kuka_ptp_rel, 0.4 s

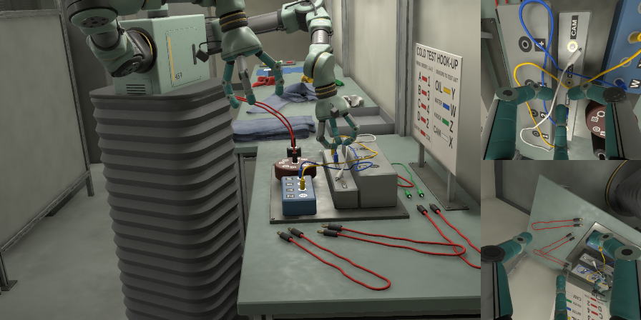R joints 127 54 -113 116 128 -99 -22, 476 -291 365, 26 -4 -97, -32 94 -13, 100, tips 0 -58 147, 50 29 147, -50 29 146. L joints 102 17 -122 95 104 -71 156, 551 82 152, 22 5 -97, -55 -82 -17, 24, tips 0 20 133, 17 -10 133, -18 -10 133. Torso joints 455. Base. Camera 971 -1270 561, -46 84 -29, 88 46 -8

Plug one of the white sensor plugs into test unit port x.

R: PTP_REL {A1 0.03, A2 0.03, A3 0.01, A4 -0.08, A5 0.07, A6 -0.04, A7 -0.09}
R: GRIP(100.3)
L: PTP_REL {A1 2.32, A2 0.84, A3 -5.66, A4 4.40, A5 -6.70, A6 5.66, A7 11.59}
L: GRIP(23.9)
